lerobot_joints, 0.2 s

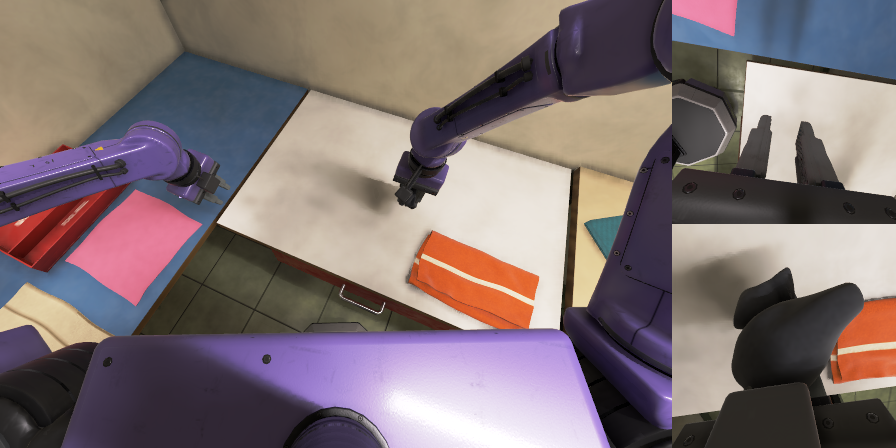R joints 142 1 11 114 -7 -34 56, 451 -180 907, 0 0 -100, -43 -90 -1, 24. L joints 113 71 53 122 -79 -71 -44, 467 270 916, 24 -11 -97, 87 -41 26, 29. Torso joints 766. Base. Camera 112 -1 1461, 44 -1 -90, -2 -100 0
{"right_j1.pos": 142.1, "right_j2.pos": 1.0, "right_j3.pos": 11.4, "right_j4.pos": 114.0, "right_j5.pos": -6.8, "right_j6.pos": -33.9, "right_j7.pos": 55.8, "right_grip.pos": 25, "left_j1.pos": 113.5, "left_j2.pos": 71.3, "left_j3.pos": 53.1, "left_j4.pos": 121.9, "left_j5.pos": -78.8, "left_j6.pos": -70.8, "left_j7.pos": -44.3, "left_grip.pos": 30, "t1.pos": 766.3, "forward.pos": 0.0, "left.pos": 0.0, "turn_left.pos": 0.0}

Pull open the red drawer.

{"right_j1.pos": 142.0, "right_j2.pos": 1.0, "right_j3.pos": 11.4, "right_j4.pos": 114.0, "right_j5.pos": -6.8, "right_j6.pos": -33.9, "right_j7.pos": 55.8, "right_grip.pos": 15, "left_j1.pos": 113.5, "left_j2.pos": 71.2, "left_j3.pos": 53.2, "left_j4.pos": 121.8, "left_j5.pos": -78.7, "left_j6.pos": -70.8, "left_j7.pos": -44.3, "left_grip.pos": 30, "t1.pos": 766.3, "forward.pos": -8.1, "left.pos": 0.0, "turn_left.pos": 0.0}
